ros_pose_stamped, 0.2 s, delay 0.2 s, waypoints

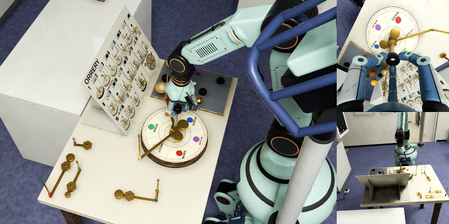R 335 -40 200, 1 0 -100, 95 32 1, 29, tips 0 -23 146, 19 11 146, -20 11 145. Base. Camera 113 698 1265, 19 -54 -82, -92 -38 4
pose: {position: {x: 0.3348, y: -0.0398, z: 0.2001}, orientation: {x: 0.585, y: 0.811, z: 0.003, w: 0.004}}
gripper: {position: 0.0292}
thumb: {thumb_x: 0.0000, thumb_y: -0.0228, thumb_z: 0.1456}
index: {index_x: 0.0195, index_y: 0.0114, index_z: 0.1455}
middle: {middle_x: -0.0196, middle_y: 0.0108, middle_z: 0.1451}
base: {forward: 0.0000, left: 0.0000, turn_left: 0.000}

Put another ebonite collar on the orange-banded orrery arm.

pose: {position: {x: 0.3347, y: -0.0401, z: 0.1914}, orientation: {x: 0.579, y: 0.815, z: -0.001, w: 0.004}}
gripper: {position: 0.0144}
thumb: {thumb_x: 0.0000, thumb_y: -0.0163, thumb_z: 0.1432}
index: {index_x: 0.0115, index_y: 0.0064, index_z: 0.1423}
middle: {middle_x: -0.0115, middle_y: 0.0068, middle_z: 0.1420}
base: {forward: -0.0006, left: 0.0000, turn_left: 0.000}
